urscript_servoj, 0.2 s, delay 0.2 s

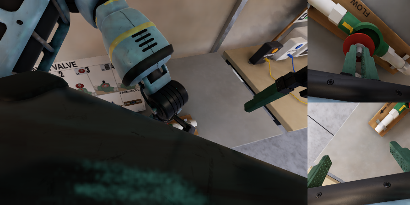R joints 122 46 -62 130 -63 111 -90, 329 -192 340, -1 0 -100, 0 100 0, 110. L joints 137 10 -119 132 -89 58 -3, 287 38 119, 1 0 -100, -87 49 -1, 11. Torso joints 425. Base. Head 22 62. Camera 163 24 535, 43 17 -88, 37 -93 0
servoj([2.1312, 0.8017, -1.0859, 2.2657, -1.0970, 1.9437, -1.5644]) # right
rq_move(0) # right
servoj([2.3877, 0.1770, -2.0701, 2.3043, -1.5615, 1.0146, -0.0584]) # left
rq_move(231) # left
set_torso([0.425])
set_base([0.000, 0.000, 0.0000])
set_head([0.3823, 1.0832])

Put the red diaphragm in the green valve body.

servoj([2.3838, 0.1638, -2.0626, 2.3264, -1.5727, 1.0153, -0.0177]) # left
rq_move(255) # left
set_base([0.000, 0.000, 0.0001])
